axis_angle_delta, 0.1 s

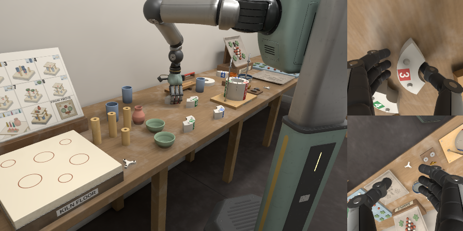R 501 -369 352, 0 0 -100, 0 100 0, 49, tips 0 -35 144, 23 33 146, 0 33 146, -23 33 146. L 479 354 30, -1 1 -100, 100 -1 -1, 52, tips 0 36 145, 23 -35 146, 0 -34 146, -23 -35 146. Base. Camera -717 753 536, 85 -29 -44, -30 -95 5

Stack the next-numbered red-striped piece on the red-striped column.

right gripper: 5.0; thumb: 0.0 0.0 0.0; index: 0.0 0.1 0.0; middle: 0.0 0.1 0.0; ring: 0.0 0.1 0.0
left position: 0.0 0.0 0.0; gripper: 3.5; thumb: 0.0 -1.0 0.0; index: 0.0 1.0 0.0; middle: 0.0 1.0 0.0; ring: 0.0 1.0 0.0
base: 0.0 0.0 0.0
